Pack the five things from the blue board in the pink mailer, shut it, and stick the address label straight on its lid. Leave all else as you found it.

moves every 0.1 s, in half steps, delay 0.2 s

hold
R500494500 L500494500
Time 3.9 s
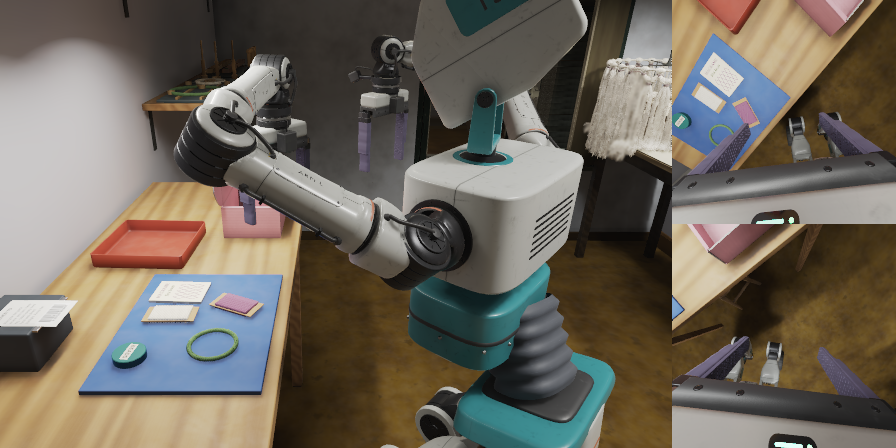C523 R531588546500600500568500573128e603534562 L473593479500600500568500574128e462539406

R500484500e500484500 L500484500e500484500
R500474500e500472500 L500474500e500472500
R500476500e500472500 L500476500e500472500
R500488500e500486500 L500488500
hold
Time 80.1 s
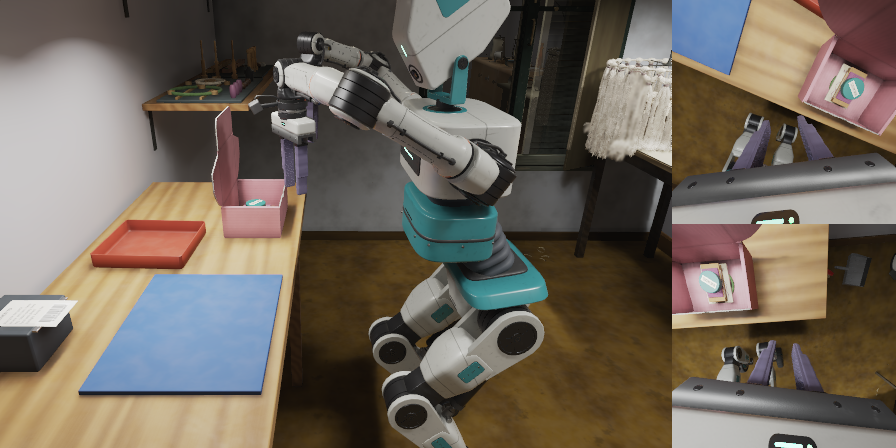C523 R484589612500600500527500596031e532543663 L476598530503600505443497582051e511535459

R436476496500556500500e471468462 L428462460532454482495
R435476497500558500500e471468459 L427460459533452480500
R435474494501558501500e469472455 L424460458535452482500
R435476494501558501500e468476453 L424466464532452482500
R434476496501558501500e465478450 L425476474528456483500
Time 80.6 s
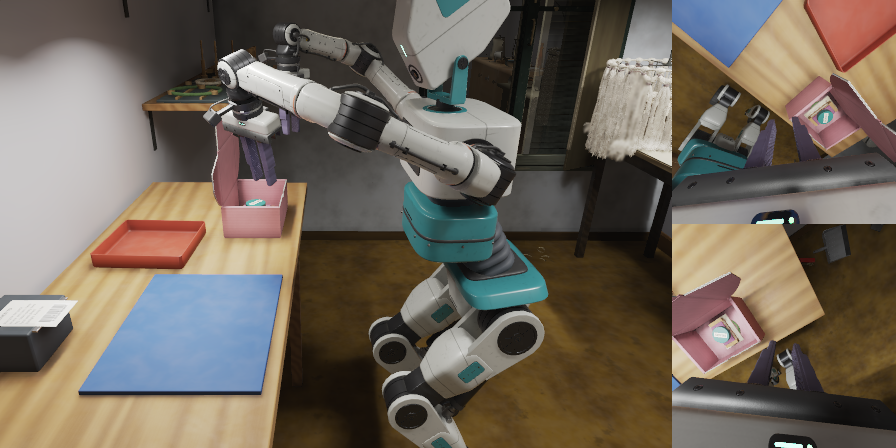C523 R467582611501600500572500570031e523535652 L457588519511592539413490549031e510544451

R434478496499556501500e464482446 L425492493522460485500
R434482493499552501500 L429506508516464488500
R431490487501546501500 L440514517513470491500
R430498480501540501500 L450516519509476495500
R435508476501530501500 L465514513504484496500
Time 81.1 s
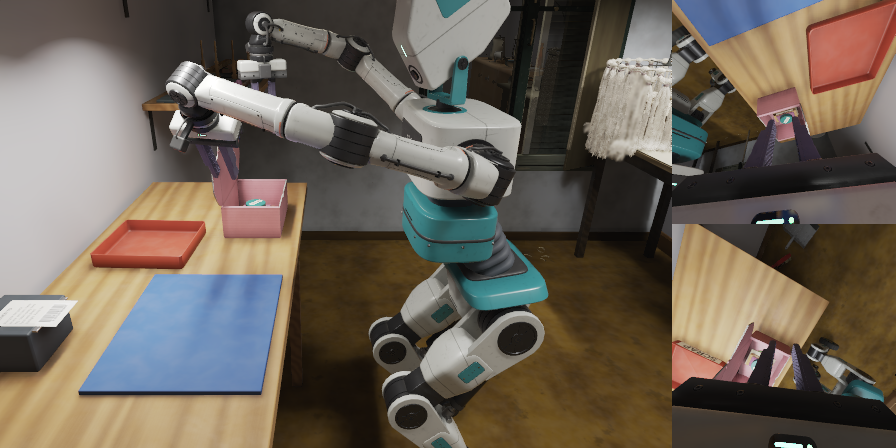C523 R448576609501600499597499524031e512531636 L438584516505579561401497511031e504551457

R439514478501522501500 L481508506503492497500
R453512481500514503500
R469508487500508503500 L499500501
R485502495500504503500
hold
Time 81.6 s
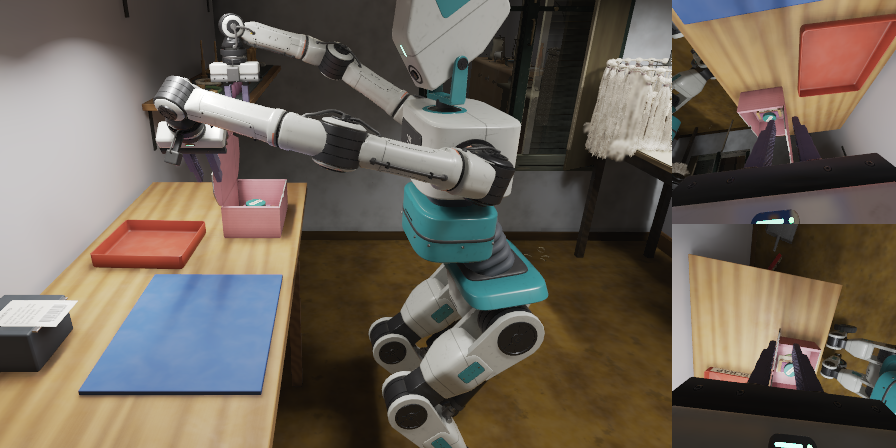C523 R432579602501600499600499500031e502535618 L431587518501576565400500501031e503553461

hold
hold
R500506500 L500508506
R500516500 L501518516
R500528500 L500534527
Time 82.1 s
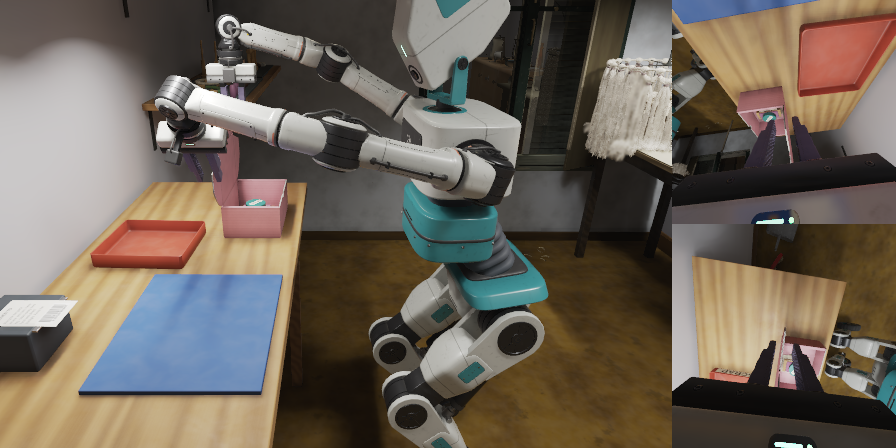C523 R432579602500600500600500500031e501535619 L431587518501576565400500501031e503553461

R500536500 L500542535
R500538500 L500544535
R500534500500502500500 L501538531
R500524500 L500526521
R500516500 L500512511
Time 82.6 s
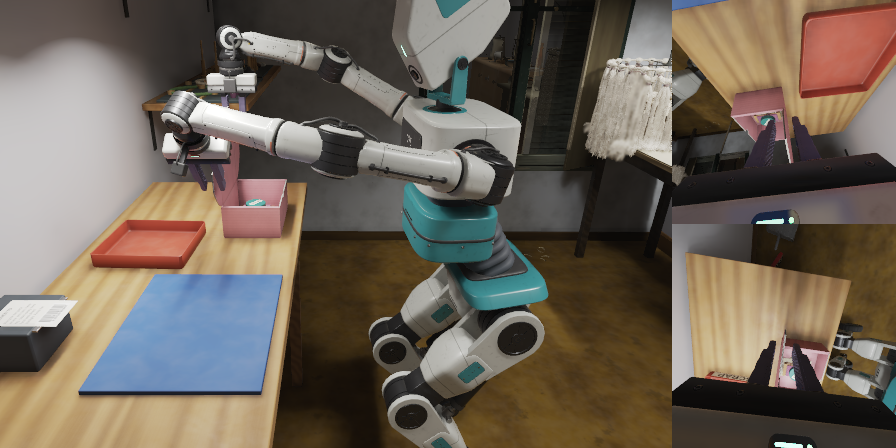C523 R432587602500600500600500499031e502538624 L431597526501577564400500501031e502557461

hold
L501502501
R501500499500500500470 L500500500500500500469
hold
L500500500
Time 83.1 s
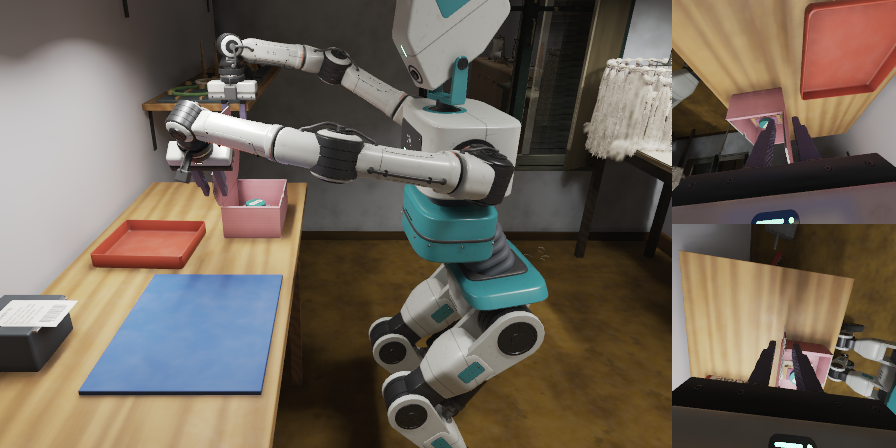C523 R432590602500600500600500499031e502538625 L431600529501576564400500501031e501558461

hold
hold
hold
hold
hold
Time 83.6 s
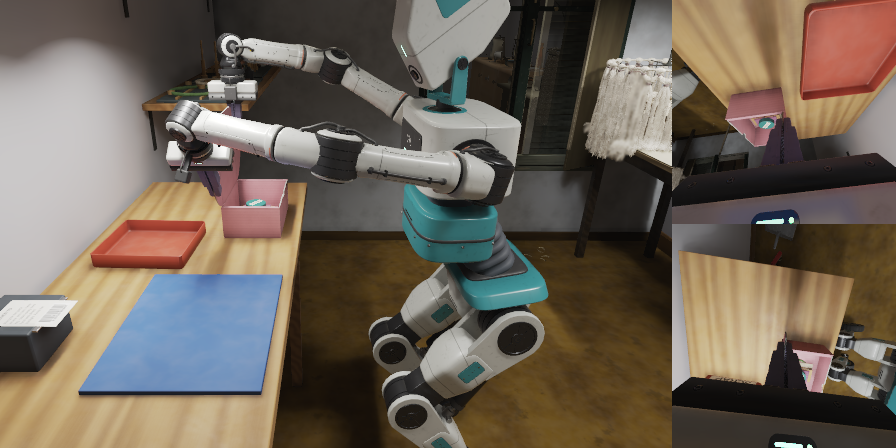C523 R432590602500600500600500499002e502538625 L431600529500576564400500501002e501558461

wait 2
Le497512500
Le496524498
Le494526500
R503500500500504500500 L503500500500494500500
R506500500500512500500 L507500502500486500500
R511500498500526500500 L513500502499474501500
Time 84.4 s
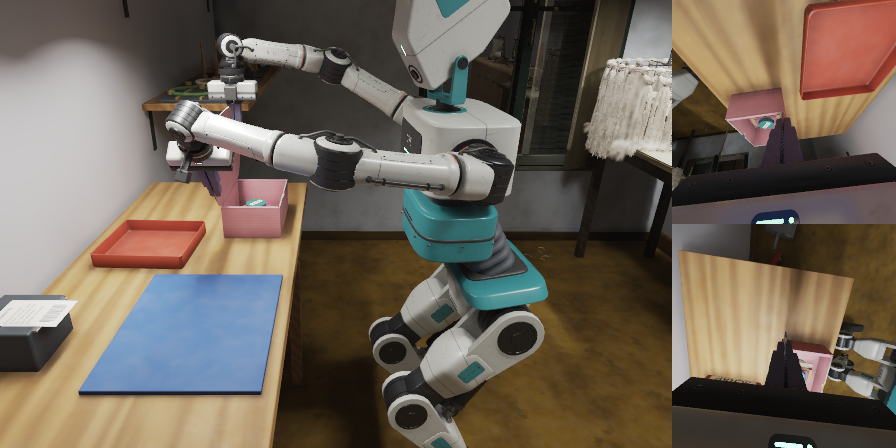C523 R432590602500600500600500498002e502538626 L431600529500577564400500500002e501562459

R517500498499540501500 L518500502499462501500
R520500495500548503500e520482519 L522500507500454503500
R522500494499550501500e521480514 L524502508501452501500
R522500491499552501500 L525502510500450500500
R520500490499552501500 L525502512500448500500
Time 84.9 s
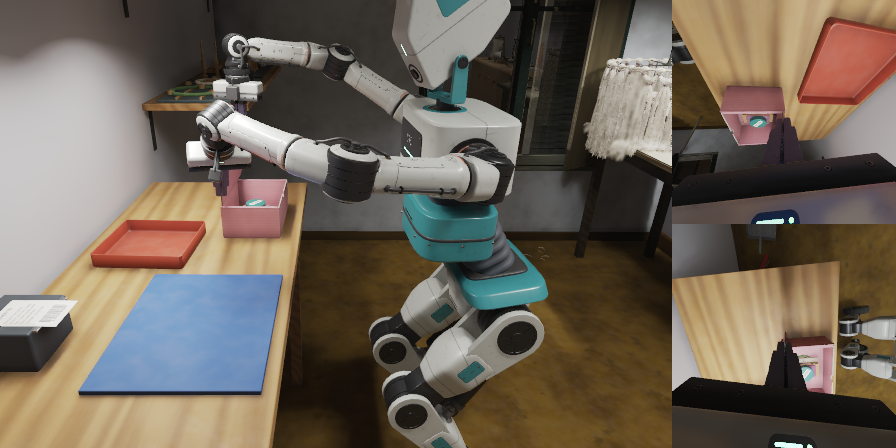C523 R436590601498600500594502466002e507534630 L435600529477576561406498467002e510559441

R519500488499552501500 L522502515500448500500
R518500487499554501500 L522502518500450500500
R518500484499554501500 L520502519501450499500
R516500482499552501500e505500509 L518502519501448499500
R512502481497552503500 L515502522500448500500
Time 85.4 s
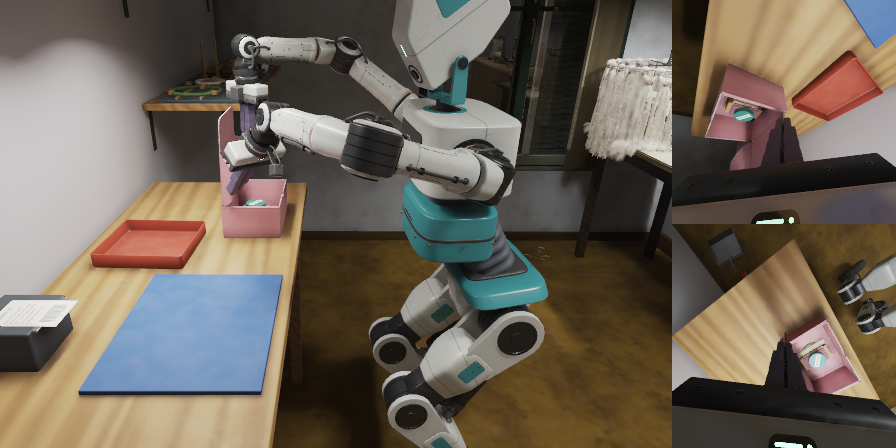C523 R441591598496600500566503425002e511531633 L441600533449574544432497426002e515544441

R509502481496552501500 L512502522501450501500e487454574
R509500481496552501500 L510502523503450500500e486462583
R508500479497552503500e501498499 L507502523503448500500
R508502479497546506500e504502507 L506504522504452504500
R509506483495538510500 L508506517504462510500
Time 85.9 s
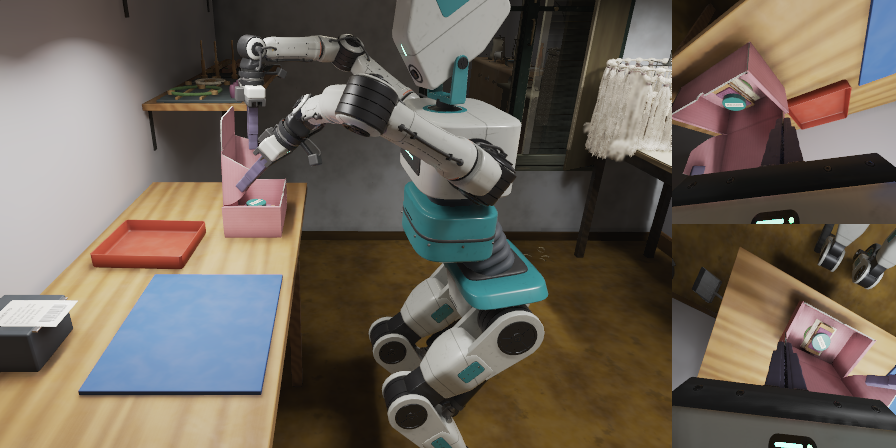C523 R445591592494600500517501402002e512530633 L445600539432572512481499402002e512532461

R515510489496526517500 L511510512504474516500
R517514495499516525500 L511516506503486524500
R521518500499508531500 L511518503502496528500
R523520501499502531500e537512555 L513520502500498530500
R520520501500500530500e529520549 L511522500500498530500
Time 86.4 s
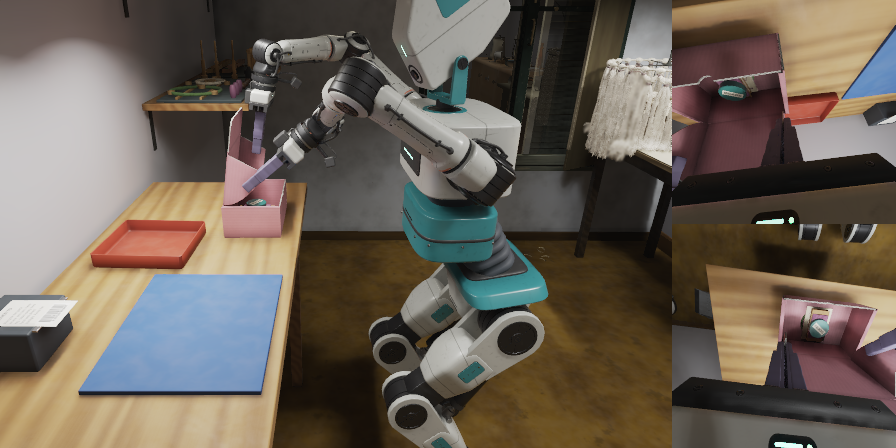C523 R449594590474597500496499400002e520528642 L447603542418557499502501400002e510531476

R518522499502500528500e525520542 L510522499502500528500
R516516499500500524500e517520530 L510518499502500523500
R510512499499500514520e507520523 L506514500501498516500
R504506499500500506500 L503508500
hold
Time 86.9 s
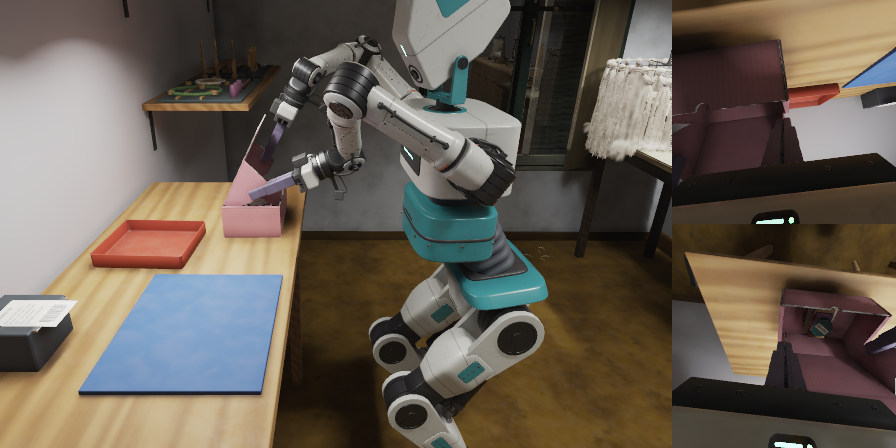C523 R453599590452587500496498400002e526533653 L449607542407536499502502400002e508535486

R501500499500500500500
L500504500
hold
L500504500501500499500
hold
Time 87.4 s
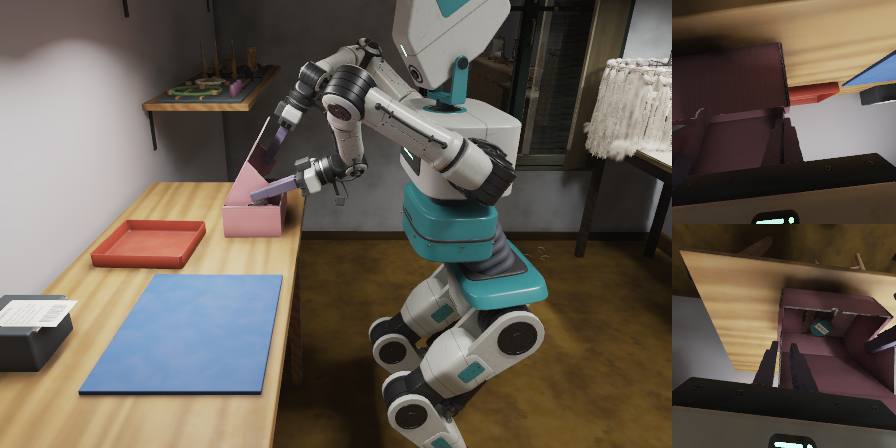C523 R454599589450586500496498400022e526534654 L450608542406534498502501400002e508535487

hold
R506490500
R514476501501498499504
R524456500503490497500
R530440497507482496508
R533432492514468492500
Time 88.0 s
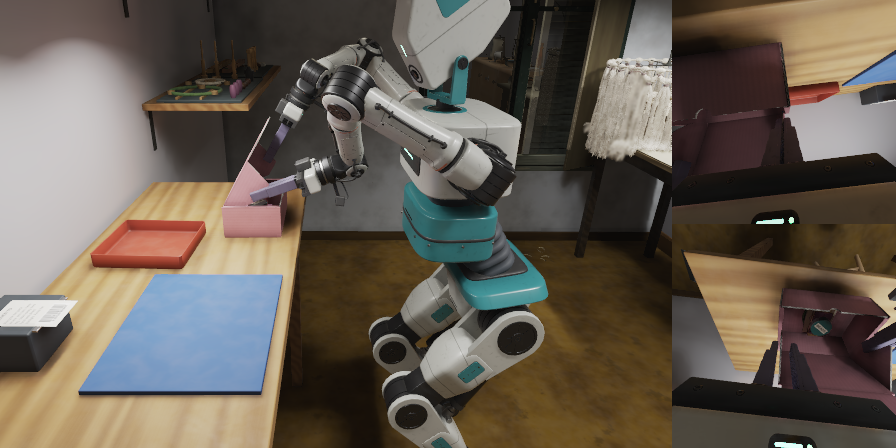C523 R457594590451587500499499400022e528533654 L450608542406534498502501400002e508536487

R533432486522454488504
R533432483526446487500
R531434480528442486508
R521438475526440487500e490470463
R506444471526440487507e482470454
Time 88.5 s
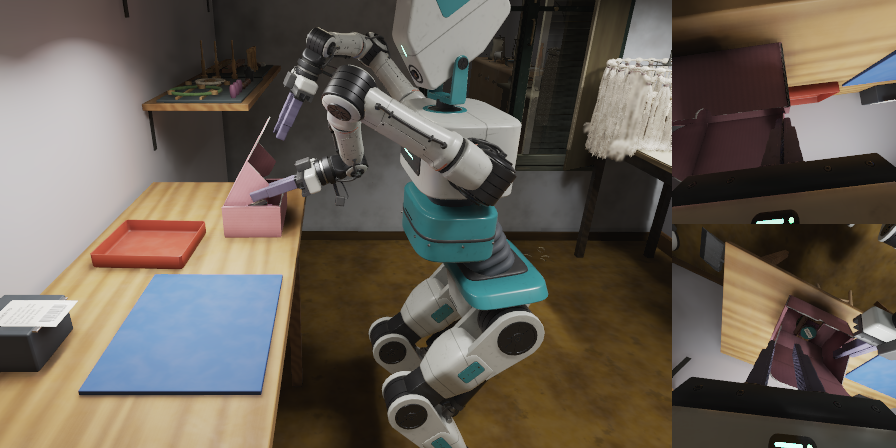C523 R465577586459591498536515408041e530527651 L450608542406534498502501400002e508536487

R478452461525438488500e463476439
R450464448520438490508e448484426
R433470442517438489500e439490412
R425472439519438491512
R423478440517440492500
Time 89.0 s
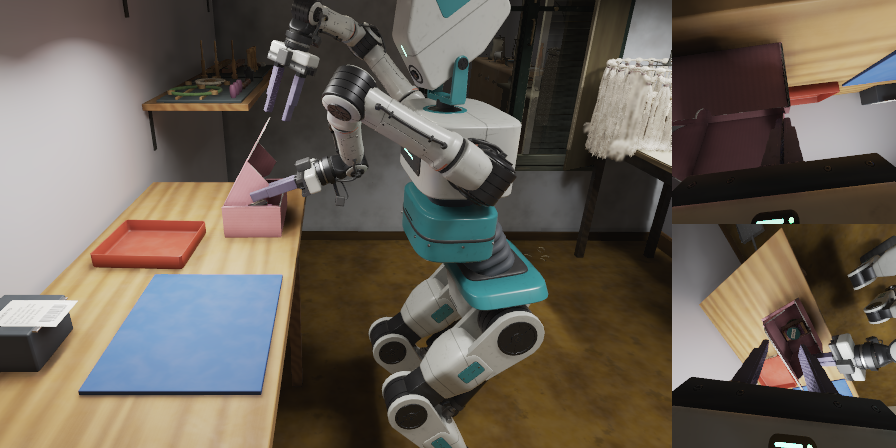C523 R460563575471596498582524449057e519522632 L450608542406534498502501400002e508536487

R429488446516444494510
R445508461512458495500
R461526476507474499500
R486538491503488500500
R509544498501496499500
